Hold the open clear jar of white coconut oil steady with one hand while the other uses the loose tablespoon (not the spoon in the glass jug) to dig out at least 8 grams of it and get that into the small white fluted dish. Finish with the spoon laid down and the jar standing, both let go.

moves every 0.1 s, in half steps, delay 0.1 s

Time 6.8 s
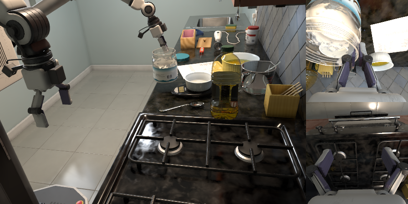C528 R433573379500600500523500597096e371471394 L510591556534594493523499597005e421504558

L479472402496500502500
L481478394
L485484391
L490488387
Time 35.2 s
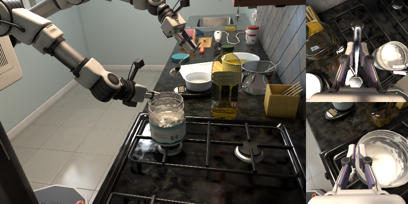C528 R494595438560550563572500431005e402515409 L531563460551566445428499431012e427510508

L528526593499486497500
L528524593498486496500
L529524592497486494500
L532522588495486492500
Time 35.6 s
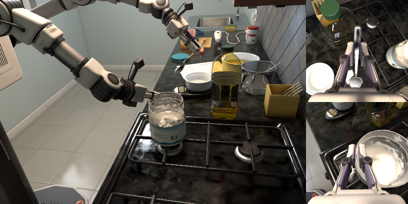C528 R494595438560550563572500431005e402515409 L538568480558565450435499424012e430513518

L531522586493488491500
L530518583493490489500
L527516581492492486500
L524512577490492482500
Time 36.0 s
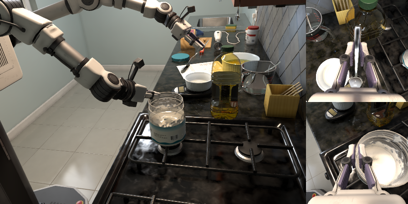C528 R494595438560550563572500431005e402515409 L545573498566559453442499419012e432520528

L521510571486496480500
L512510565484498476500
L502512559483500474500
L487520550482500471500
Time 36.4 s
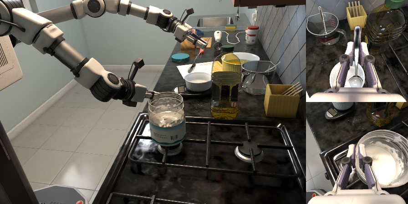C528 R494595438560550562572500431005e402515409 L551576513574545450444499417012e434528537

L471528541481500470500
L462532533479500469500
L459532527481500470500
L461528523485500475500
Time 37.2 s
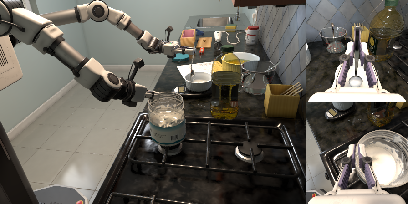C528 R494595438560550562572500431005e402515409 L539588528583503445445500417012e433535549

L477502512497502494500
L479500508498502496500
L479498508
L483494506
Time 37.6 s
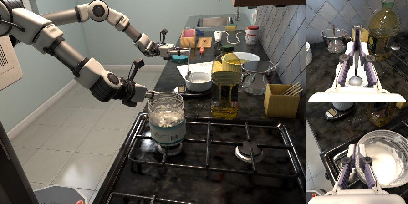C528 R494595438560550562572500431005e402515409 L534589531583498445445500417012e432535552

L488490505
L492488502
L495484501
L495480501
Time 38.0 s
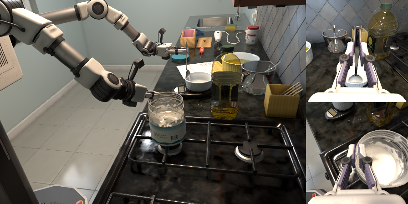C528 R494595438560550562572500431005e402515409 L532588532583497444444500417012e431533554

L496476500
L496476500
L496476500
L496476500
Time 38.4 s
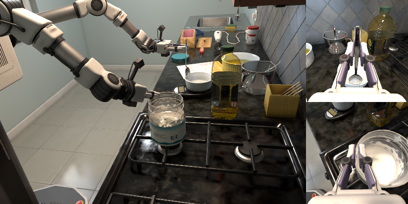C528 R494595438560550562572500431005e402515409 L532584533583498444444500417012e430529556

L496476500502500501500
L497474498
L498476496501500503500
L496480495500498500500
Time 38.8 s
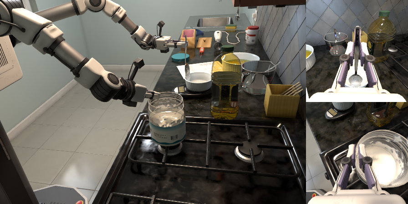C528 R494595438560550562572500431005e402515409 L531579533583498445445500417012e429525557

L494486494499496495500
L485494494494492487500
L478504494490490478500
L470512496487486471500
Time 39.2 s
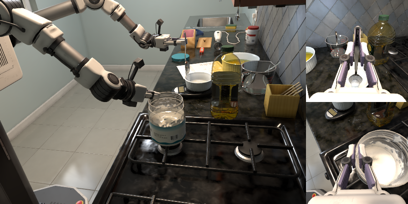C528 R494595438560550562572500431005e402515409 L530577532585495447447501415012e429523557

L467516497484486468500
L464516498483484467500
L465516496483484467500
L465516496484484468500
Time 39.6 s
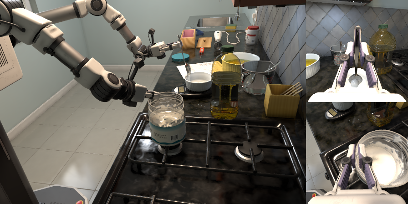C528 R494595438560550562572500431005e402515409 L524580532586472458456502410012e432530552

L467516497484486468500
L472512497488488472500
L476510497492492479500
L485504498493496489500
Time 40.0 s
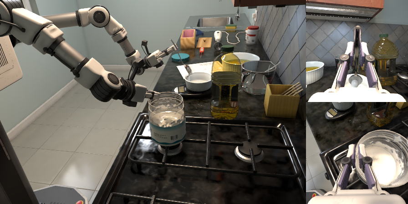C528 R494595438560550563572500431005e402515409 L518583532582451470466501406012e434541545

L492500498496498495500
hold
hold
hold
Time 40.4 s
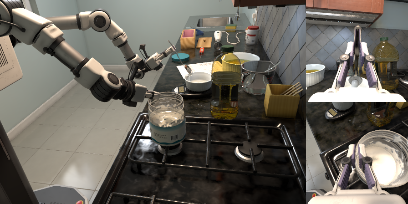C528 R494595438560550563572500431005e402515409 L517584531580446473468500405012e435544542

hold
hold
L500496496
L503494495
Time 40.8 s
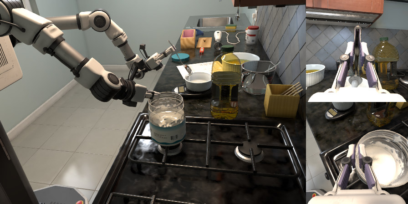C528 R494595438560550563572500431005e402515409 L517584531580446473468500405012e435544542

hold
hold
hold
hold
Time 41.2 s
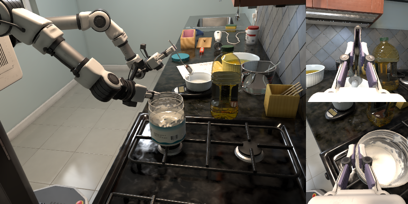C528 R494595438560550563572500431005e402515409 L518584531580446473468500405012e435544542

L497498498
hold
hold
hold
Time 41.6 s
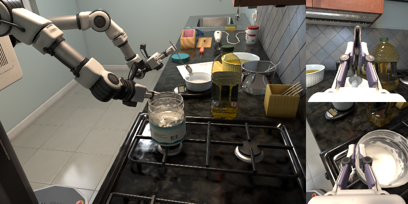C528 R494595438560550563572500431005e402515409 L517584531580446473468500405012e435545542

hold
L497508498502500501500
L495522497501498503500
L493530496501498505500
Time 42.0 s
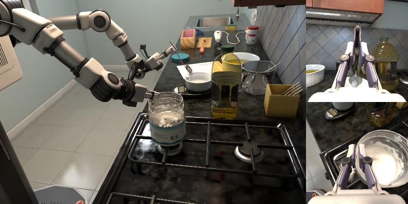C528 R494595438560550563572500431005e402515409 L517585531580446473468500405012e435545542

L489530496
L482518499501500503500
L478506501
L480494502
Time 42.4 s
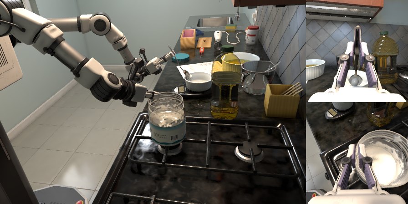C528 R494595438560550563572500431005e402515409 L516591530581449473469500405012e435548541

L485488503
L487486502
L486486501
L486486501
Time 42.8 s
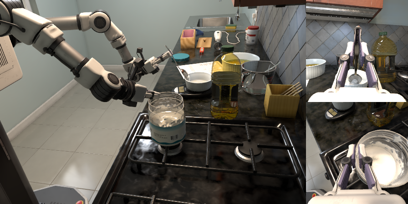C528 R494595438560550563572500431005e402515409 L513589531582449473469500405012e435545543

L487486502
L487488502
L488488500
L490490497
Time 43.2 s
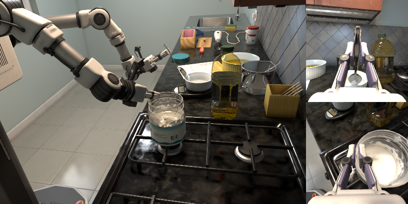C528 R494595438560550563572500431005e402515409 L510587532582449473469500405012e434542544

L492490490
L493494484
L496494479
L500492477
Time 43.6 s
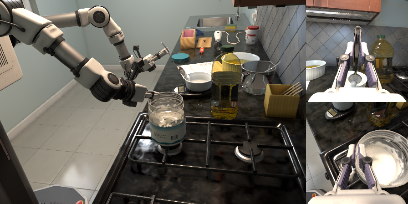C528 R494595438560550562572500431005e402515409 L509586530582449473469500405012e434540544

L505486480502500501500
L514478485501500505500
L524470491504500509500
L535468495505500515500
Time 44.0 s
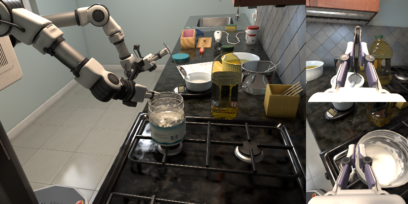C528 R494595438560550563572500431005e402515409 L510584526582450473469500405012e435538541

L544468500508500518500
L550468502507500523500
L552468503508500526500
L552468503508500526500
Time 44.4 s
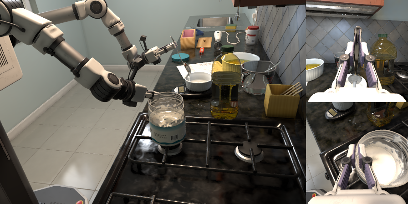C528 R494595438560550563572500431005e402515409 L520577526588462471469500405012e433529544

L549470503507500523500
L540474503508500518500
L527480502505500515500
L512488500
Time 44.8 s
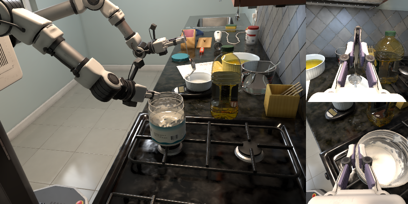C528 R494595438560550563572500431005e402515409 L530572527592477469468500405012e431521545

L503494499
hold
hold
hold
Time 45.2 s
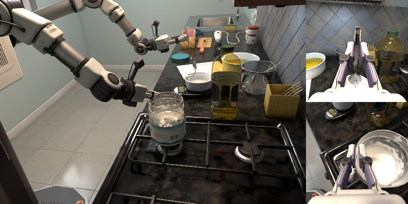C528 R494595438560550563572500431005e402515409 L532571527593481469468500405012e431520546

hold
hold
hold
hold
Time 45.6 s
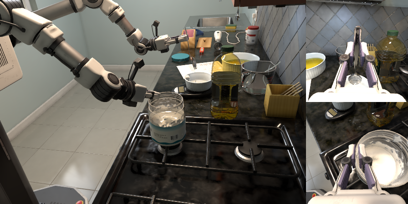C528 R494595438560550563572500431005e402515409 L532571527593481469468500405012e431520546

hold
hold
hold
hold
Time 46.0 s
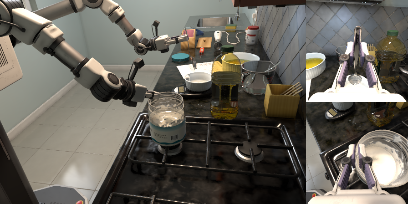C528 R494595438560550563572500431005e402515409 L532571527593481469468500405012e431520546

hold
hold
R497500501500500500528 L495498481504506500500
L492498463512512500500
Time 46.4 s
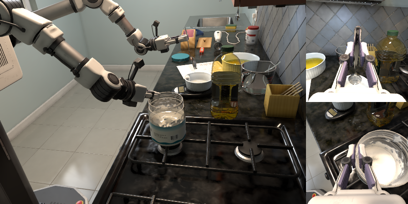C528 R494595438560550563572500431005e402515409 L532571527593481469468500405012e431520546

R497494498 L490498443517522499500
R492482493 L487500432520528498500
R485464486 L481502426522532499500
R477448480 L477504424523532497500
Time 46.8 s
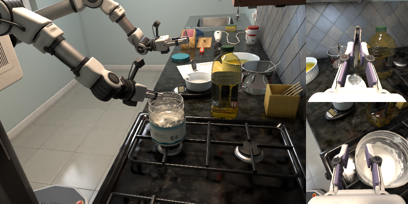C528 R494594438559551562572500431034e402514409 L531571517588485455456510411012e431519543

R463444464 L475506425524532498500
R448448451 L473512428524532498500
R437456437 L471514432524532498500
R432462430 L469518435525532496500
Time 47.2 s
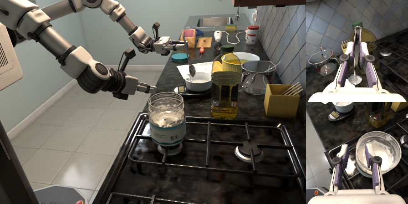C528 R488584431560550562572500431034e397502406 L527573502576493435438524425012e431519540

R430466426 L467518441525530496500
R431466429 L465520445527530497500
R441472442 L464520446527530497500
R457480458 L464522451527530497500
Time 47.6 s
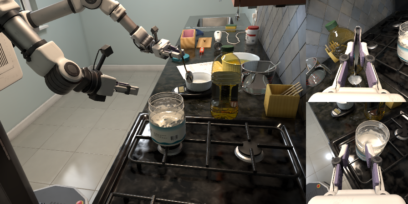C528 R474577416560550562572500431034e389490394 L521578489560505420425537446012e432519536

R477490477 L464524455527528497500
R491496492 L465524461528528496500
L465524465528528496500
L463524471526528495500
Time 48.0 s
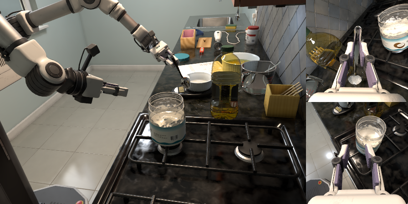C528 R469574411560550562572500431034e385487389 L515583480543520412417547470012e432519532

R496498500 L464524474526528495500
L465526477529528494500
L467528481529526494500
L470526484529526494500
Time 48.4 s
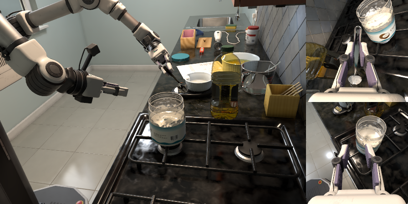C528 R469574411560551562572500431034e385487389 L508589474526537411416554497012e432518529

L469528489529526494500
L471528494529526494500
L473528498528526491500
L475530499528526491500
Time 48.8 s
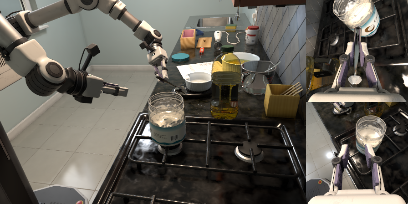C528 R469574411559551563572500431034e385487389 L502595472512554416420555524012e432518525

L478528501528524491500
L481530505531524491500
L483528509529524489500
L487528511529524489500
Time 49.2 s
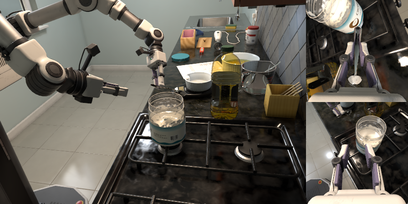C528 R469574411559551563572500431034e385487389 L498602472502569428430552549012e432519520

L488530512529524489500
L492530514529522489500
L494528518529522487500
L499528518529524487500
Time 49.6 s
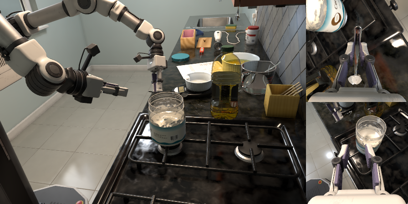C528 R469574411559551563572500431034e385487389 L497608475496583444444545570012e432521516

L501528517529524487500
L505530519529522487500
L507530520530522485500
L509528519528522484500
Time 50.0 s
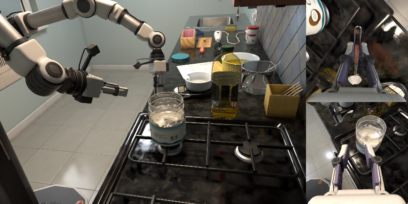C528 R469574410560551563572500431034e385487389 L498615479496593463461533586012e432524512

L512528519528524484500
L515526518528522484500
L519524518528522484500
L520526517528522484500
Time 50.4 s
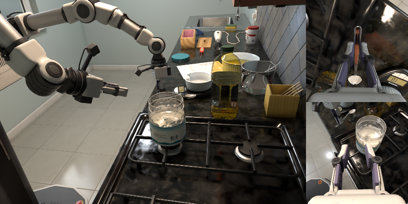C528 R469574410560551563572500431034e385487389 L501621483502598482479518596012e432528508

L516532512523520485500
L513538510519514488500
L507542509512508491500
L500542504
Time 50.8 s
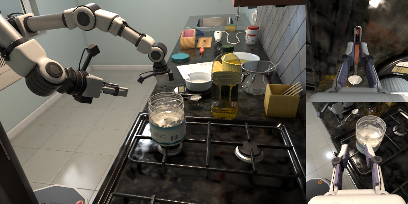C528 R469574410560551563572500431034e385487389 L505628486510599498494503600012e432535505

L496532502501502498500
L497520501
hold
hold
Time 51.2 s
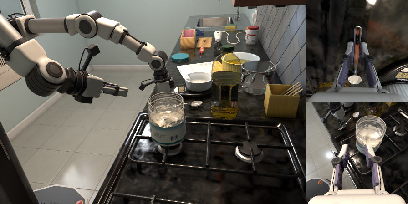C528 R469574410559551563572500431034e385487389 L506635486511599500496500600012e432542504

L495498501
L495498501
hold
hold
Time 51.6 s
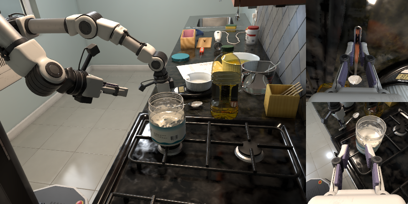C528 R469574410559550563572500431034e385487389 L506636486511599500496501600012e432542504

hold
L494498503
hold
hold
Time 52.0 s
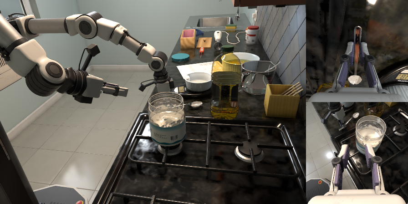C528 R469574410559550563572500431034e385487389 L506636486511599500496501600012e433542504

hold
L496496502501500498516
hold
L496496500500500500500
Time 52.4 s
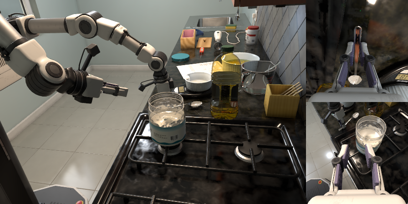C528 R469574410559550563572500431034e385487389 L506636486512599500496500600012e432542504

L496498500
L496496500
L495490501
L495474501
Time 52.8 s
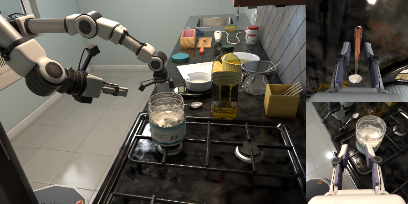C528 R469574410559550563572500431034e385487389 L506636486512599500496500600028e432542504

L496452500
L497430494
L496412486499502497500
L496404475500504496503
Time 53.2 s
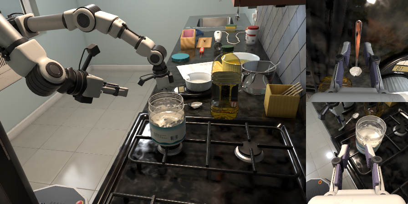C528 R469574411559550563572500431034e385487389 L506627486512599500496501600028e432534504

L498400464499508495500
L499404455499508495506
L498404448500510493500
L499406443501510491500
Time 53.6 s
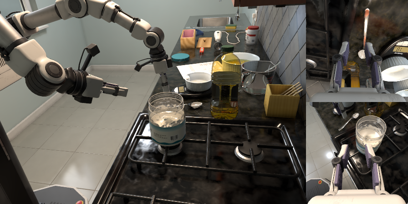C528 R468574410559550563572500431034e385487389 L506607479516599499500501600034e428520500

L498412436499512490500
L499420427497512489500
L500434421497514489500
L500452414498516487500
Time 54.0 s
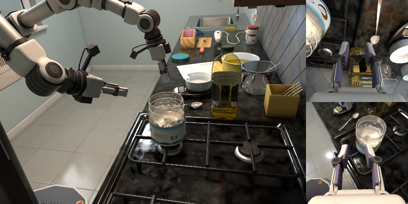C528 R469574410559550563572500431034e385487389 L506589465523597497508501600034e423511493

L500476409498518487500
L500498417498516487500
L499512434497512489500
L498514460498508492500
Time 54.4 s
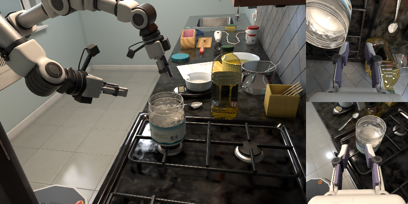C528 R469574410560550563572500431034e385487389 L507583447530595493520500598034e420516485

L496506486
hold
hold
L495498504
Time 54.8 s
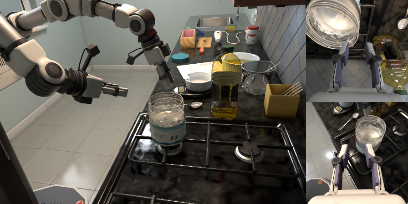C528 R469574410559550563572500431034e385487389 L507585441533594492524500597034e420519482

hold
L497500505
hold
hold
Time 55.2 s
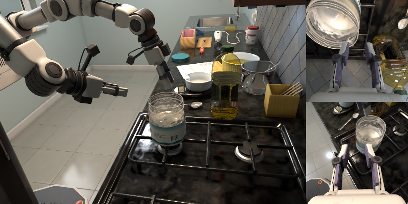C528 R469574410560550563572500431034e385487389 L508585441533594492523500597034e420519482

hold
L494514503
L494530503500500500497
L494546503
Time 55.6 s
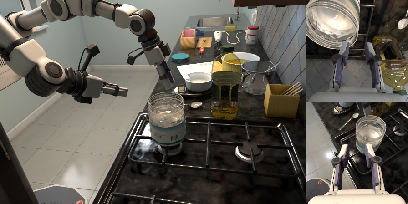C528 R468574410560550563572500431034e385487389 L508586441533594492523500597034e420519482

L495550504
L495544504
L495528504
L494512503
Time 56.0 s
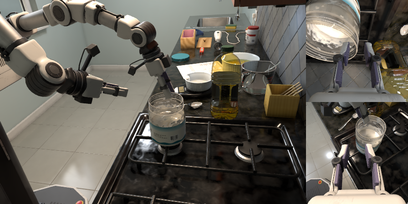C528 R469574410559550563572500431034e385487389 L507596442533594492523500597031e421524482

L494502503
hold
L496498502
L496498502500500500469
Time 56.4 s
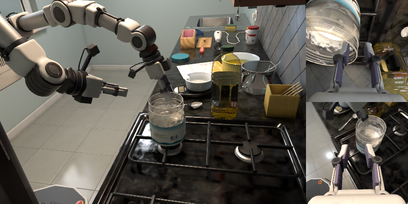C528 R468574410560550563572500431034e385487389 L507598442533594492523500597031e421525482

hold
hold
L495498504
hold
